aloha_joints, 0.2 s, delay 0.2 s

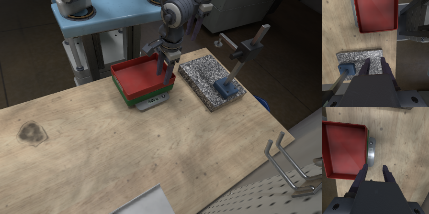R joints -25 29 108 0 42 -66, 657 -13 205, 0 0 -100, 100 2 0, 40. L joints -1 2 137 0 42 -88, 544 180 262, 0 0 -100, -100 -1 0, 28. Torso joints 872. Camera 1009 -307 684, -41 38 -83, 50 85 14
[-0.018, 0.027, 2.390, 0.000, 0.726, -1.543, 0.36, -0.428, 0.515, 1.893, -0.001, 0.735, -1.158, 0.51, 0.872]

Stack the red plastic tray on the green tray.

done
